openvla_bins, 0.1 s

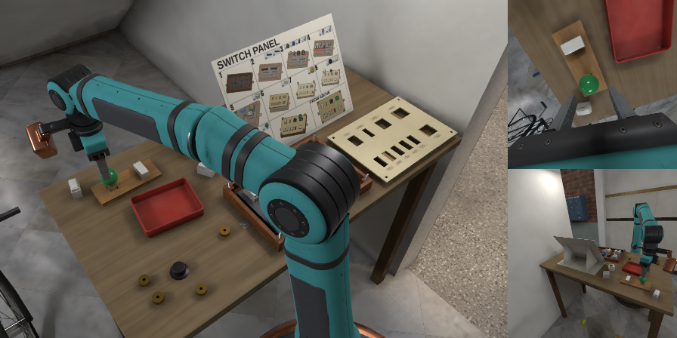R -366 -8 1058, -1 69 72, 47 64 -60, 59. Base. Camera 1710, 2 -69 -72

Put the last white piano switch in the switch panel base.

113 133 133 128 129 130 137 128 128 128
